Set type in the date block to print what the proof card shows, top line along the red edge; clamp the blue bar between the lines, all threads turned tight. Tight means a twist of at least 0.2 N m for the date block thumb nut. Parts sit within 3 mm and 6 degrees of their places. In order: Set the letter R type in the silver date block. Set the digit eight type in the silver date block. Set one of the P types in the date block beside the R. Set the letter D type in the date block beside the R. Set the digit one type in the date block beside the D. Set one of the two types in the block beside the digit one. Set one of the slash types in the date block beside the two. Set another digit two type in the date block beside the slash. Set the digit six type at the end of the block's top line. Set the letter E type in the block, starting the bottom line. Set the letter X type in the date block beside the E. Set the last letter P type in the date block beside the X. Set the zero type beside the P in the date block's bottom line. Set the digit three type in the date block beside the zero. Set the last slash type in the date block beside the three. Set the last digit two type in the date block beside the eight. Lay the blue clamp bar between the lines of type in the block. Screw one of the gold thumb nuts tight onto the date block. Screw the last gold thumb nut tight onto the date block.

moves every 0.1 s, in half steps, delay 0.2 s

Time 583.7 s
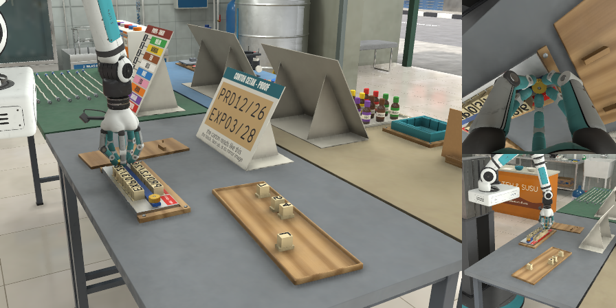C520 R427621574500600500588500548025t500479647i521493647m512517647r489516647l480494647e410464539

R499498497500538500500t500525485i469510478m482476478r517475478l529508478
R501496498500514500500t500518490i476509485m486482485r512480485l523504485
Rt500521488i473512482m483480482r512477483l526503483
Rt500524485i470514478m480477479r514474479l530503480
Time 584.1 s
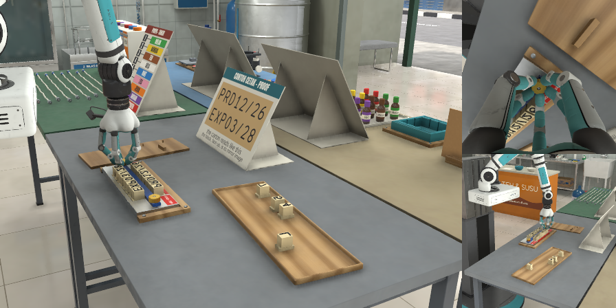C520 R427621574500600500599500517020t500480646i518492645m511513645r492514645l483497644e410464540

R498496499501506498500t500526483i467515474m479475475r516472476l533503476
R497496498501538498500i468515474r515472476
R494496498500568500500l532502476
R496496499500552500500i469517475m477476476r512471477l532499478
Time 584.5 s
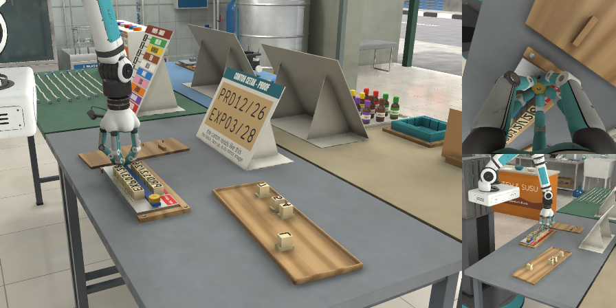C520 R427621574500600500600500505019t500481646i517491645m512513645r494515644l483499644e410464540

R496496499500522500500t500525484i470519475m474478476r509469478l531493480
Ri471520475m473480476r507469478l530490481
Ri471520475r506468478l531488480
R497496498503504499500i472521476m473481477r505468479l531487481
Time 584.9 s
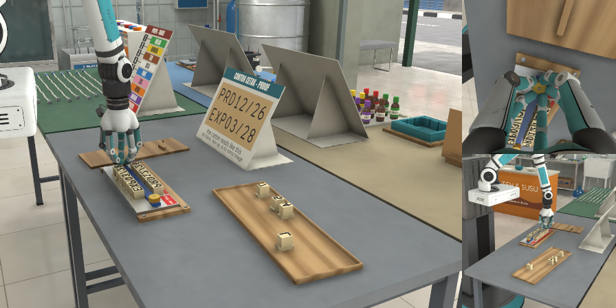C520 R427621574500600499598500482020t500481646i517490645m515511645r497516644l484502643e409464540

R497498498502526501500i473520477m473482478l532486480
R495506497500546500500t500519487i472508479m484478480r516477479l529507478
R495506497500536500500t500519488i473508480m484479481l529506479
Rt500518488i473508480m484480481r514478480l528505479
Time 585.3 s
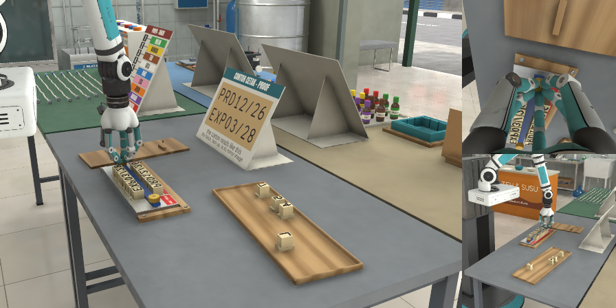C520 R427620575500600500595500470012t500485644i515496644m508511643r493512644l483497645e409463539

Rt500517489i474508481m484481482r513478481l528504481
Ri475508481l527503481
Rt500516489i475508482m485482483r512479482l526504482
R497506498499500502500t500510493i483506488m489488489r508485488l519502488
